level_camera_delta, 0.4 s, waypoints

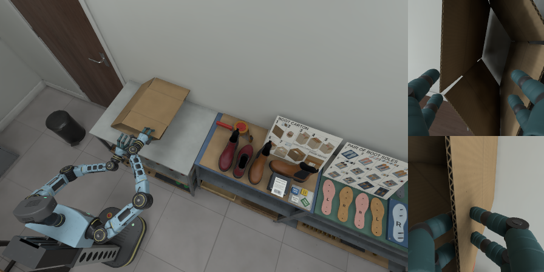R -367 1291 699, 37 29 88, 11 -96 27, 0, tips 19 -15 128, 19 -1 127, -19 -1 127, -19 -15 129. L -551 1382 675, 44 -22 87, 22 97 13, 89, tips 19 51 131, 19 -53 131, -19 -53 131, -19 52 131. Base. Camera 1482, 0 89 45, 100 0 0

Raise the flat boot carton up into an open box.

R500500500500500500500t500513495i500481487m500480486r500526485 L451479530478513466487t500492500i500506500m500506500r500492500 B500500500
